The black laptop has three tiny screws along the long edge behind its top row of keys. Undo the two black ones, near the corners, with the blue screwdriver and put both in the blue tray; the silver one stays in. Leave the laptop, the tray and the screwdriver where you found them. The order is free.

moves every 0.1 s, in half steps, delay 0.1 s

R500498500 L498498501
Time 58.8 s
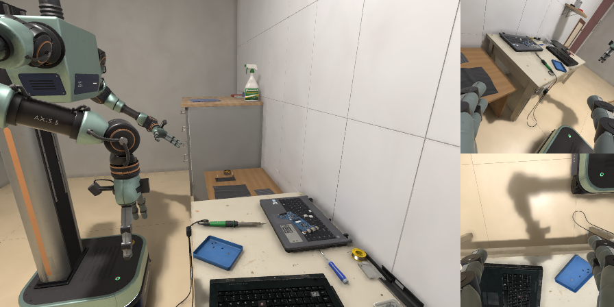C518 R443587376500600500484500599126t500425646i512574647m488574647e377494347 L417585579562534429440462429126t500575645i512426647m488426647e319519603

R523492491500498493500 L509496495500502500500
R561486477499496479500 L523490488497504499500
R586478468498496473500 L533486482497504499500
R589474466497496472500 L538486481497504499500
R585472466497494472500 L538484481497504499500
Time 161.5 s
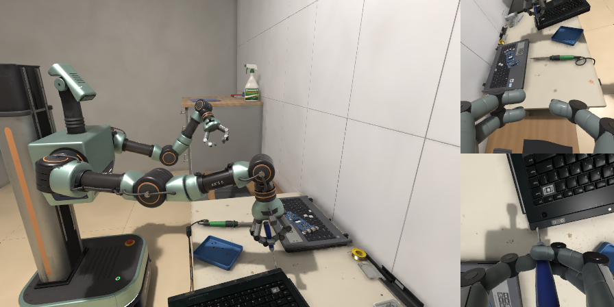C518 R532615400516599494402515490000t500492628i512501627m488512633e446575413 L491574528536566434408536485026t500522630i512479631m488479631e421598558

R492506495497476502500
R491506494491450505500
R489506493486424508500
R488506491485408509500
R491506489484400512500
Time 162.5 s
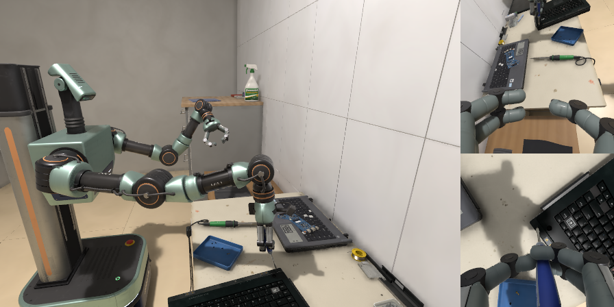C518 R529615396511599490490491401000t500492627i512501627m488511633e446575412 L491574528536566434408536485026t500522630i512479631m488479631e421598558

R501504490481398512500
R501504490483398510500
R505504492484398512500
R507504493482396513500
R507504496483398510500
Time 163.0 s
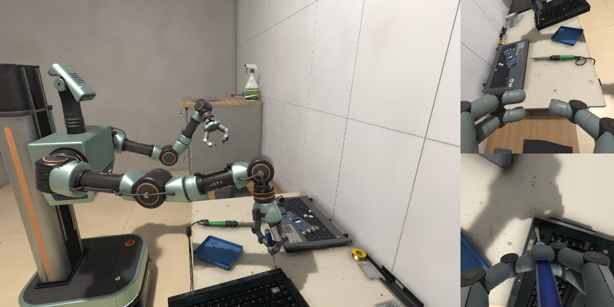C518 R530615393512598486568481429000t500492627i512501627m488512633e446574412 L491574528536566434408536485026t500522630i512479631m488479631e421598558

R507504496483396510500
R507504500481398512500
R510504501482396513500
R509504504484398512500
R508504505484398512500
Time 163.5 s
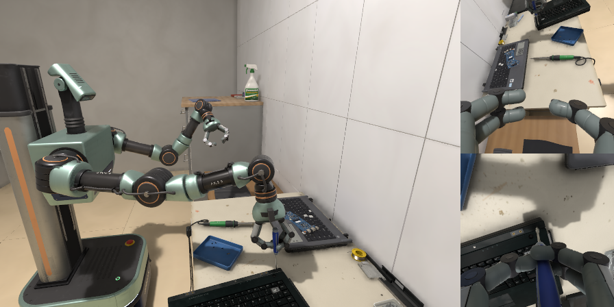C518 R533614393517597484596488525000t500492627i512501627m488511633e446573413 L491574529536566434408536485026t500522630i512479631m488479631e421598558

R504506507483398510500
R504506510483396510500
R502506511481396512500
R502506511482398513500
R499506510484398512500
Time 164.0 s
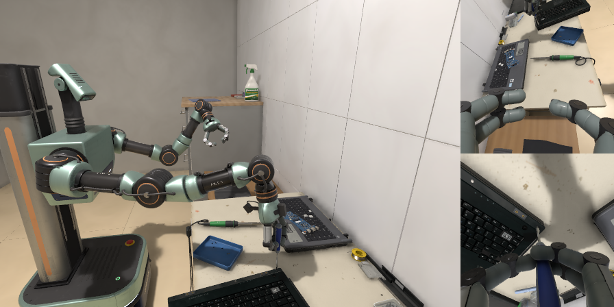C518 R535614395521597486536505593000t500492627i512501627m488511633e446575413 L491574528536566434408536485026t500522630i512479631m488479631e421598558

R497508511484396512500
R496508512482396513500
R493508511481396512500
R489508509483396510500
R490508506484400512500
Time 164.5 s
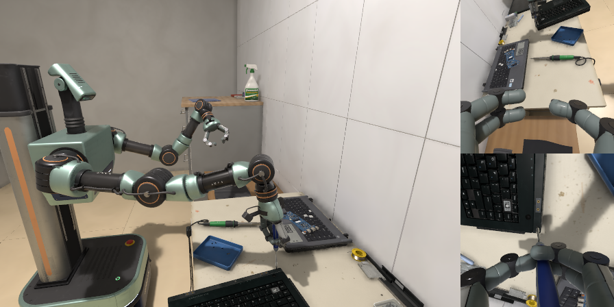C518 R535615398521597491454518587000t500492627i512501627m488511633e446576413 L491574529536566434408536485026t500522630i512479631m488479631e421598558

R490508504486416511500
R492506502489432509500
R494504501493462504500
R497500502
R498494504
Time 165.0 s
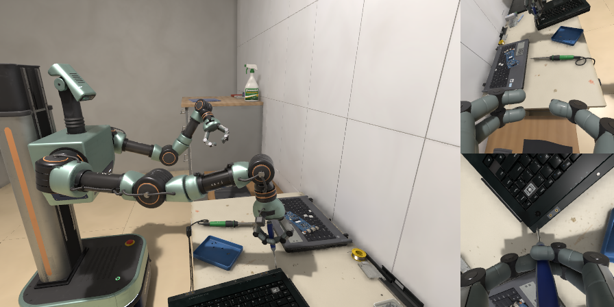C518 R534615399519598494409520536000t500492628i512501627m488511633e446576413 L491574528536566434408536485026t500522630i512479631m488479631e421598558

R499488503500504500500
R502486499505528497500
R502490496510556494500
R503494493514584489500
R505496492516602488500
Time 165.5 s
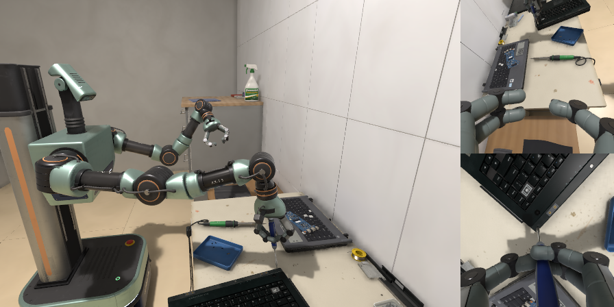C518 R535613399520598493424520561000t500492628i512501627m488511633e446574413 L491574528536566434408536485026t500522630i512479631m488479631e421598558

R503496489518608487500
R501492490518610487500
R497496488518610487500
R495494489518610487500
R493498488518612487500
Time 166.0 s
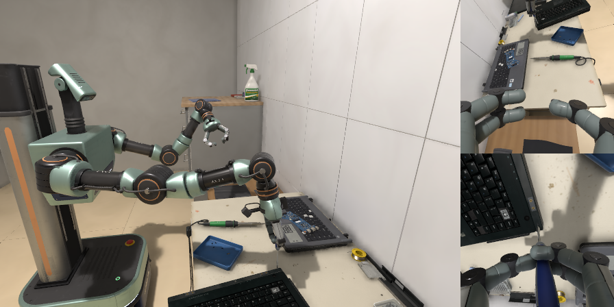C518 R536613396522597488504512599000t500492628i512501627m488511633e446573413 L491574528536566434408536485026t500522630i512479631m488479631e421598558

R489496490518612487500
R488498491518608487500
R485498491519610486500
R482498494518610487500
R483500499518614487500
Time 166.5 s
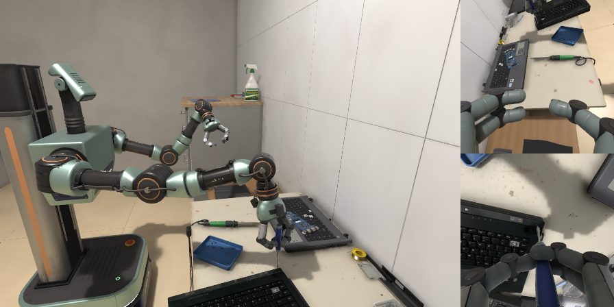C518 R534613393518597483587492549000t500492628i512501627m488511633e446572413 L491574528536566434408536485026t500522630i512479631m488479631e421598558

R485498502518612487500
R483500503518612487500
R483500506518610487500
R484500508518612487500
R486500508518610487500
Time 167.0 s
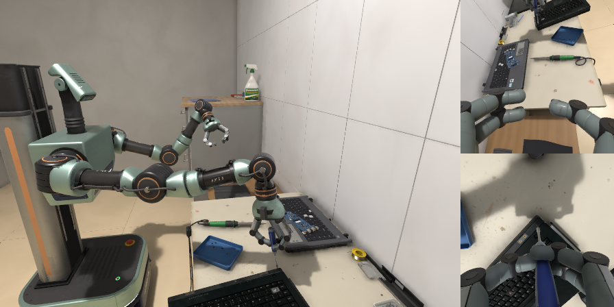C518 R531613393512598483583481448000t500492628i512501627m488511633e446571413 L491574528536566434408536485026t500522630i512479631m488479631e421598558

R490498511518610487500
R491500512518610487500
R495498515518612487500
R497500514518610487500
R498496513516594488500
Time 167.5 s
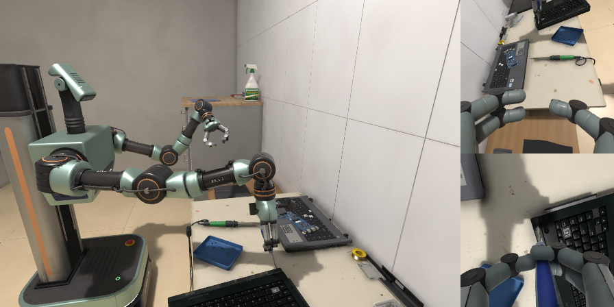C518 R529614396509599489495489401000t500492628i512501627m488511633e446571413 L491574528536566434408536485026t500522630i512479631m488479631e421598558

R498500508513574490500
R499498506506542494500
R497498502502516499500
hold
hold
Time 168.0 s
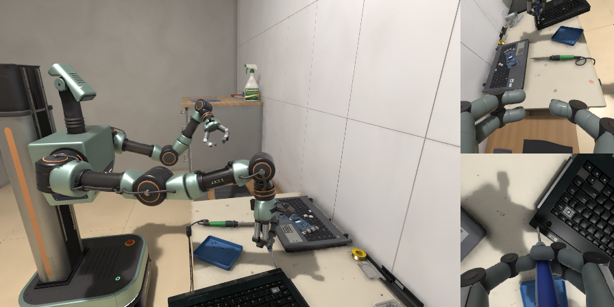C518 R530614398511599492443499418000t500492628i512501627m488511633e446573413 L491574528536566434408536485026t500522630i512479631m488479631e421598558

hold
R497498502
R495500503
R495502503
R497504502
R498504501
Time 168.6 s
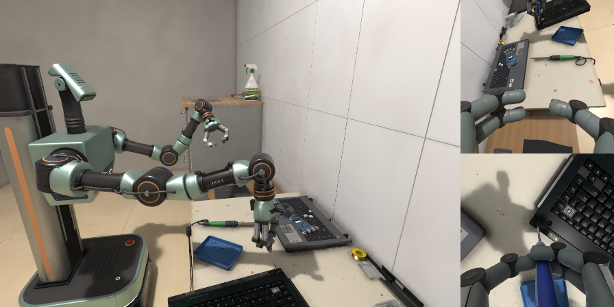C518 R530615398511599492443499418000t500492628i512501627m488511633e446574413 L491574528536566434408536485026t500522630i512479631m488479631e421598558

R496502500
R496502500
hold
hold
R497502499
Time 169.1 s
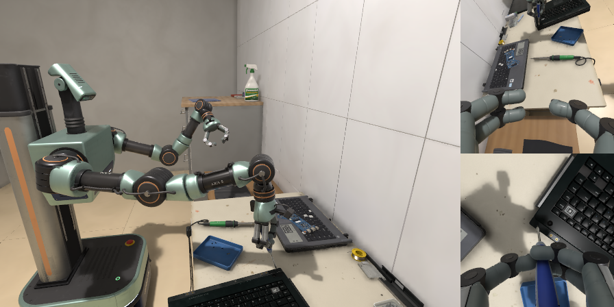C518 R530616398511599492444500417000t500492628i512501627m488511633e446574413 L491574528536566434408536485026t500522630i512479631m488479631e421598558

R497504499500496500500
R497504495497474502500
R496504490491446505500
R495504489486420508500
R497504488484402512500
R499504487484392512500
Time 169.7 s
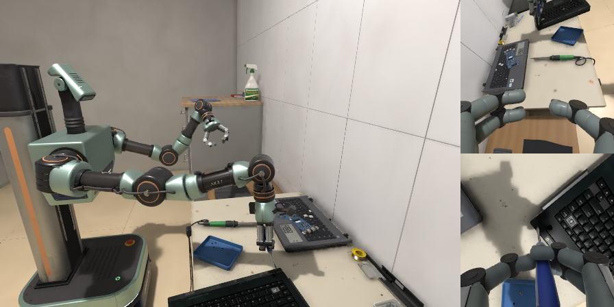C518 R529615396510599490485491402000t500492627i512501627m488511633e446573413 L491574528536566434408536485026t500522630i512479631m488479631e421598558

R500504488484392512500
R503504489483394510500
R506504494481392512500
R506504494481392512500
R507504496484392512500
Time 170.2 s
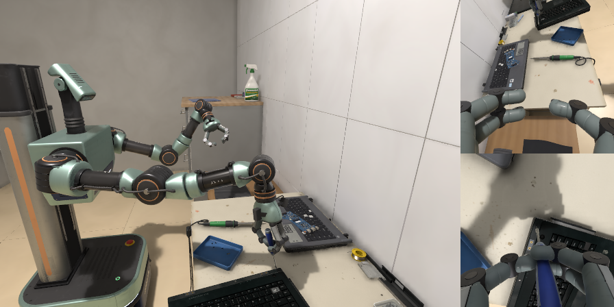C518 R531615394512598485575481437000t500492627i512501627m488511633e446573413 L491574528536566434408536485026t500522630i512479631m488479631e421598558

R508504498484392512500
R510504501482390513500
R509504504482392513500
R508504505484392512500
R506504506484392512500
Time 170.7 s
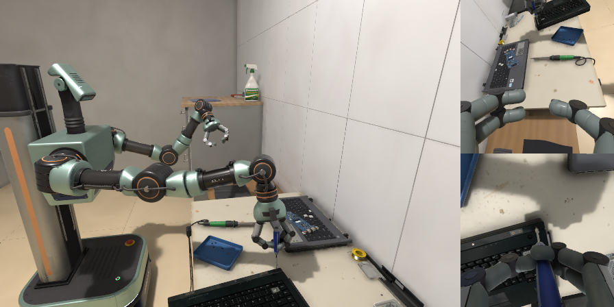C518 R534614393517597484594489531000t500492627i512501627m488511633e446571413 L491574528536566434408536485026t500522630i512479631m488479631e421598558

R504506507484392512500
R504506510484392512500
R503506512482392513500
R501506513482390513500
R497506511484392512500
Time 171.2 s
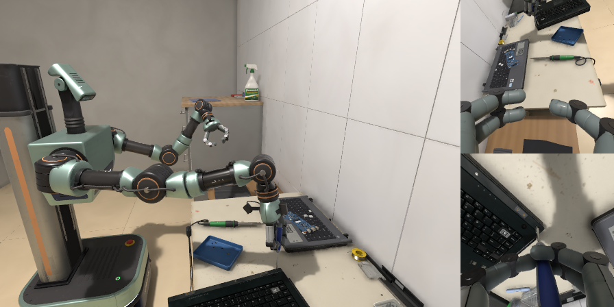C518 R536614395520597487534506594000t500492627i512501627m488511633e446571413 L491574528536566434408536485026t500522630i512479631m488479631e421598558

R495508510484392512500
R492508510484390512500
R490508511484394512500
R488508507484396512500
R488508507486410511500
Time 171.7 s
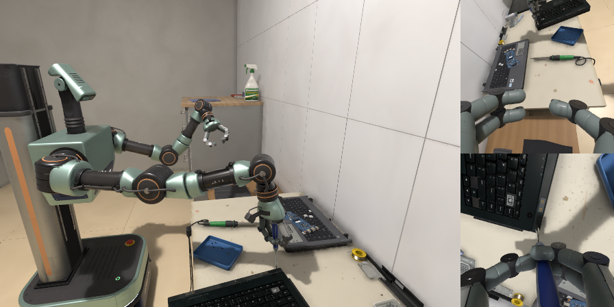C518 R535615398520598492439519577000t500492627i512501627m488511633e446572413 L491574528536566434408536485026t500522630i512479631m488479631e421598558

R489506505489428509500
R493504504494460506500
R497500502498486501500
R497494502500496500500
R496486500502504499500
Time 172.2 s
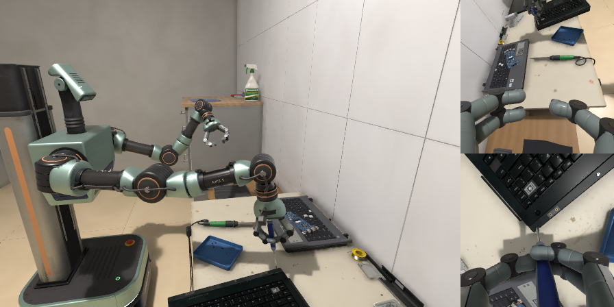C518 R534615400517598494408519535000t500492628i512501627m488511633e446572413 L491574528536566434408536485026t500522630i512479631m488479631e421598558

R500486500505528497500
R503492498507558493500
R504494495513584490500
R504496491516602488500
R502494487518608487500
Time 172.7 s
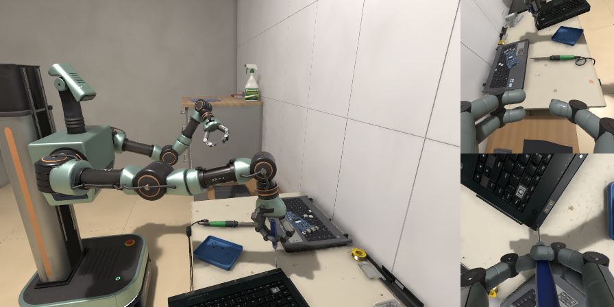C518 R535613399519598492429519568000t500492628i512501627m488511633e446569414 L491574528536566434408536485026t500522630i512479631m488479631e421598558

R500494488518610487500
R497496488516612488500
R495494489516610488500
R491496489517610485500
R489496490515610486500
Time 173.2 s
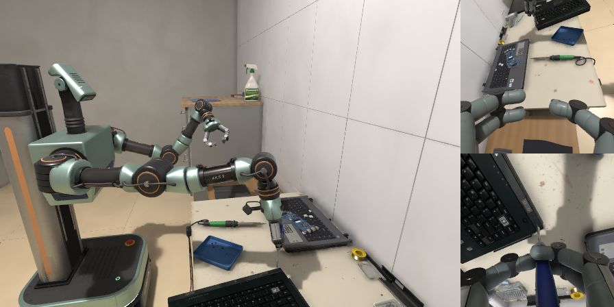C518 R536612395520597486534506594000t500492628i512501627m488511633e446568414 L491574528536566434408536485026t500522630i512479631m488479631e421598558

R487502490518612487500
R484494493518612487500
R481500493518612487500
R483498499518610487500
R481502500518612487500
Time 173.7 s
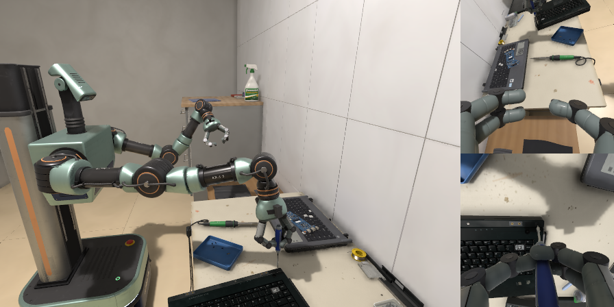C518 R534613393516597483595490529000t500492628i512501627m488511633e446568414 L491574528536566434408536485026t500522630i512479631m488479631e421598558

R483498503516610488500
R483500506516612488500
R483498510517612485500
R486502511517612485500
R490502511518612487500
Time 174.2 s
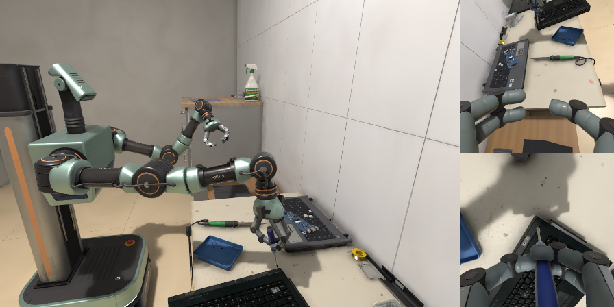C518 R530614394510598485563482424000t500492628i512501627m488511633e446571413 L491574528536566434408536485026t500522630i512479631m488479631e421598558

R491498512518610487500
R492498514518612487500
R497500514516608488500
R498498513514594489500
R497496511511574491500
